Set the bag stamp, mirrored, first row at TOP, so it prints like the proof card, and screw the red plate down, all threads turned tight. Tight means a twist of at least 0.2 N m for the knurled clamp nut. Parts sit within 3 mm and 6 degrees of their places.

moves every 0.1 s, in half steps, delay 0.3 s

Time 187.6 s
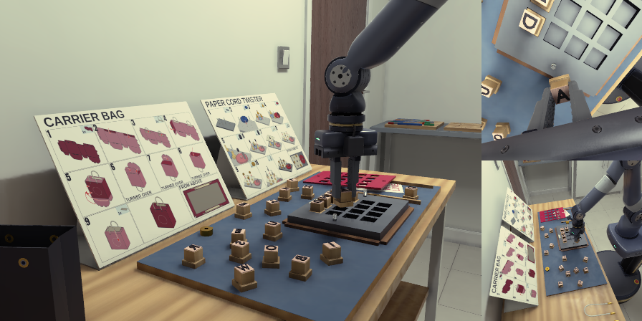C512 R551560454500600499596501528022e594435425

R520534566501454501500
R511528538501472499500
R505514515
hold
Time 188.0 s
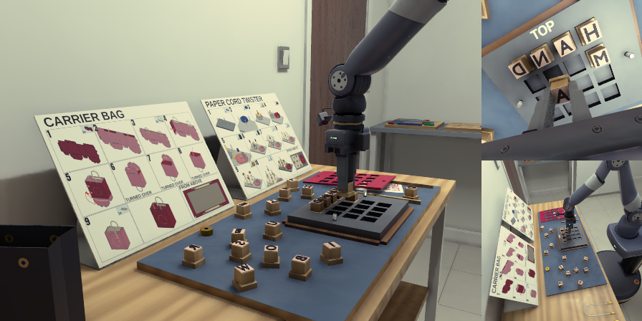C512 R558563479500600499565501576022e595440438

hold
hold
R500502500501500501500
R503506500503500503500
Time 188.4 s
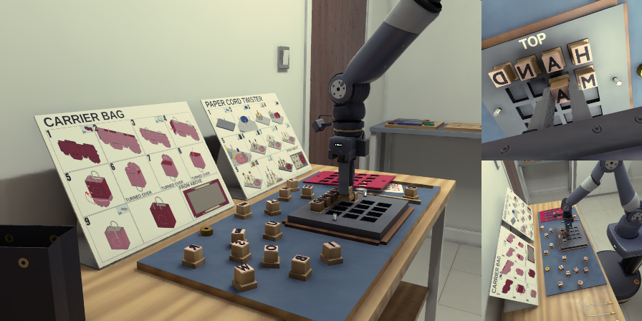C512 R560567484500600500555500583022e594443443

R503508500
R503508500
R501508499
R501508499
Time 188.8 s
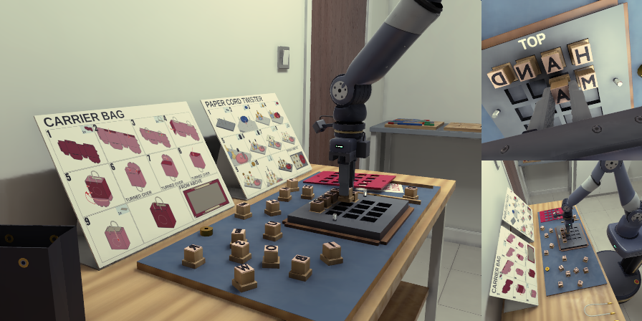C512 R560568484499600501555499583022e594443443

R500510500
R500510500
R501510501
R503510500
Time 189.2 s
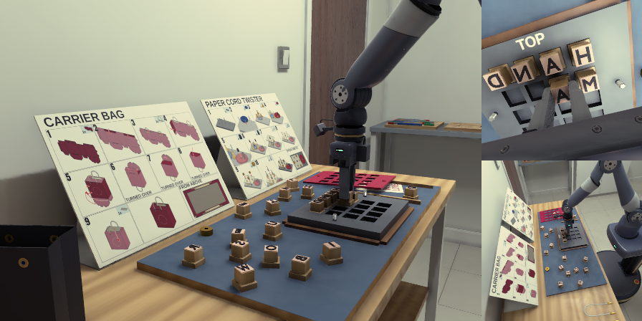C512 R560570484499600501555499583022e593444444

R503508500
hold
hold
R500500500
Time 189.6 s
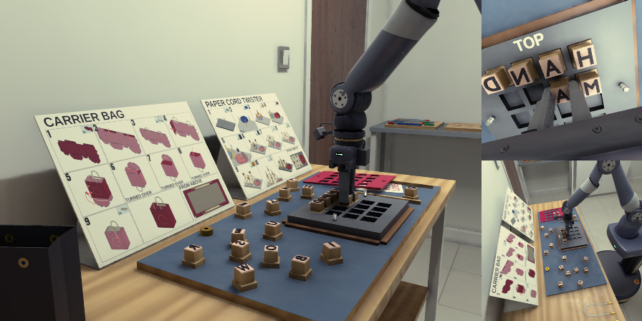C512 R560572484499600501555499583022e592445445

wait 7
R501500499500500500510
R501500499500500500506
hold
hold
R501494501
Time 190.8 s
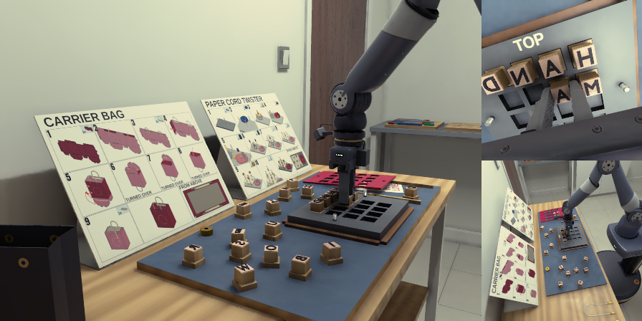C512 R560572483499600501555499583028e592445445

R501482501
R500470500501500501500
R501464499
R501466499
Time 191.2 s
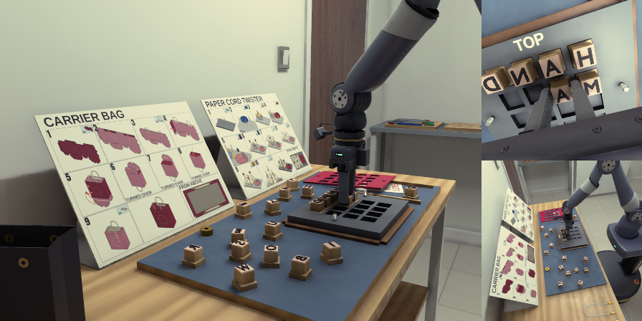C512 R560572484499600501555499583028e592445445

R503482500
R510494504499502499500
R530500515499504499500
R554500527499506499500
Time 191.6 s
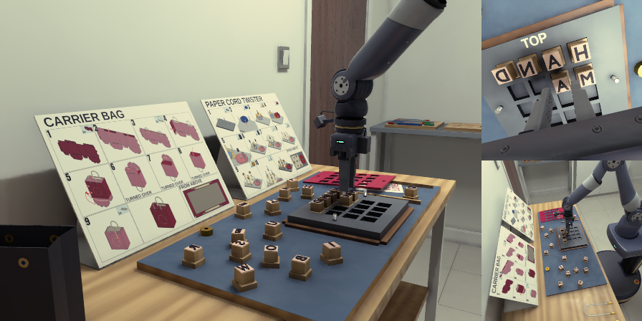C512 R560565484499600502555499583028e595441441

R584500542499510501500
R606498555499512501500
R613498559499514499500
R614500560500514497500
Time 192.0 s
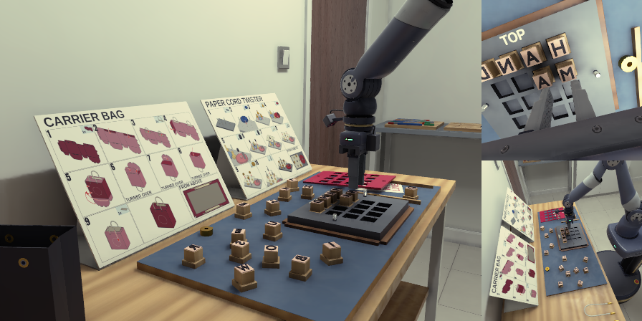C512 R568565488500600501558500581028e598441443

R610504559501514499500
R601510553501512499500
R574518538500508500500
R544524523500506500500
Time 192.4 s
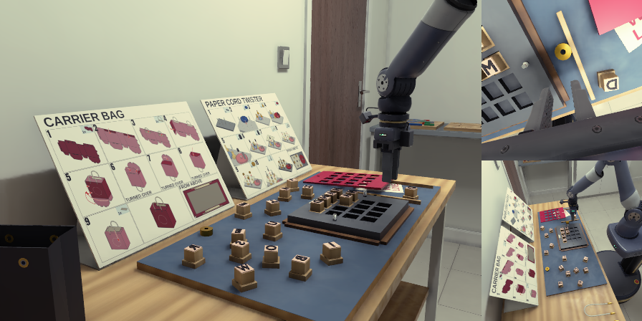C512 R590565500500600500565500576028e610441449

R520516511
R506504503
hold
hold
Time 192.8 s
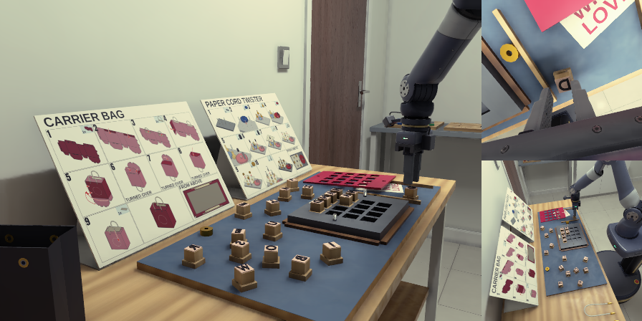C512 R607569509499600500571501570028e617444456

hold
hold
R499500499
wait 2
R500500500500500500506
R500508500
R500518500
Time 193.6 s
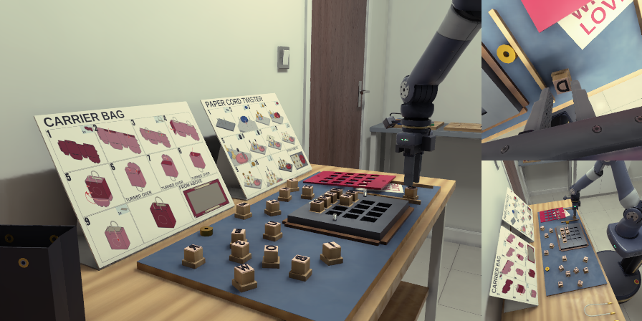C512 R607569509500600500571500571028e618445457

R500522500
R500522500501502499500
R500516500
R500510500500500500500
